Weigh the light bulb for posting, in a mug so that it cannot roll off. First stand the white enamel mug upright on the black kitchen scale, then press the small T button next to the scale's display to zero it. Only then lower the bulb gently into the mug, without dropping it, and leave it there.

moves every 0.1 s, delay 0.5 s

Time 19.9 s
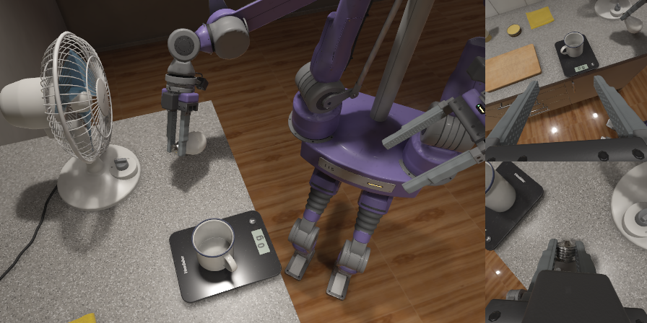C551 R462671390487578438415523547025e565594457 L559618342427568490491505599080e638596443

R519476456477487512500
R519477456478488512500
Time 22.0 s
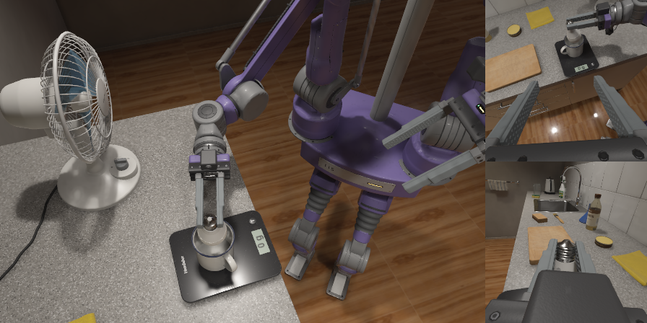C551 R485659336506509401400500494025e545595449 L559618342427568490491505599080e638596443

R500509500
R500505500
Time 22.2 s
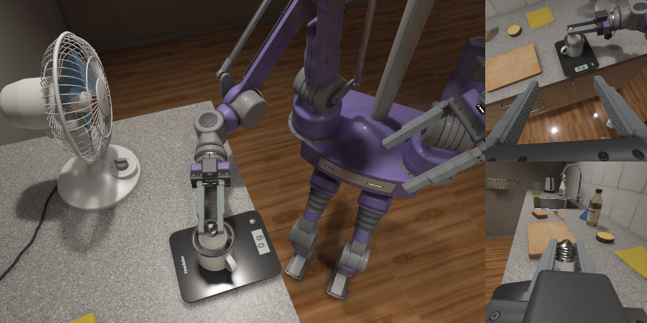C551 R485665336506509401400500494025e541596446 L559618342427568490491505599080e638596443

R501503500
hold
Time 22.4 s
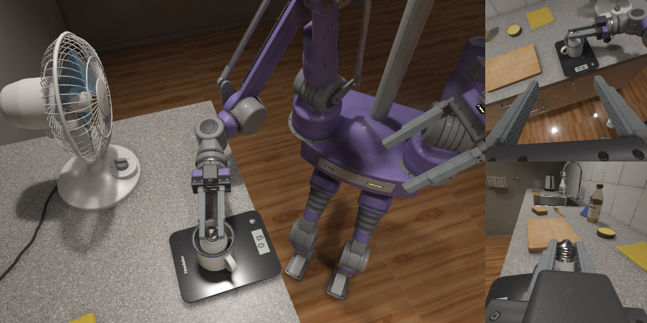C551 R485669336506509401400500494025e538597443 L559618342427568490491505599080e638596443

R500502500
hold
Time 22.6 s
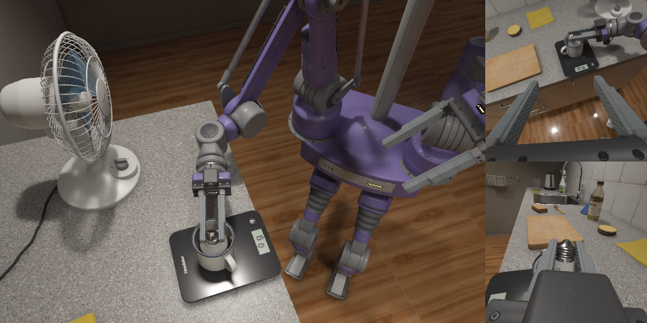C551 R485671336506510401400500494025e537597442 L559618342427568490491505599080e638596443

hold
R500500500
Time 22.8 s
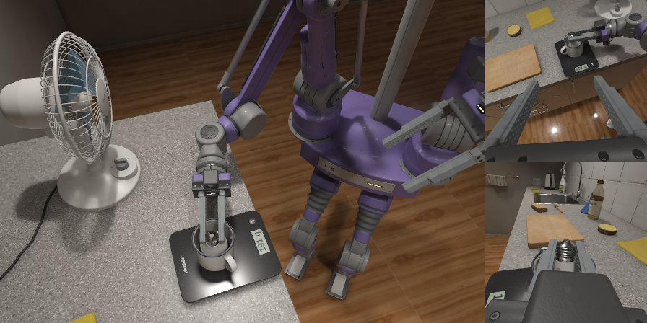C551 R485672336506509401400500494025e537597441 L559618342427568490491505599080e638596443

hold
hold
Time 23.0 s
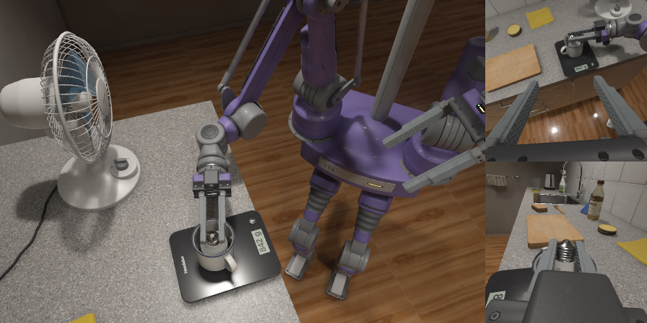C551 R485672336506509401400500494025e536597441 L559618342427568490491505599080e638596443

hold
hold
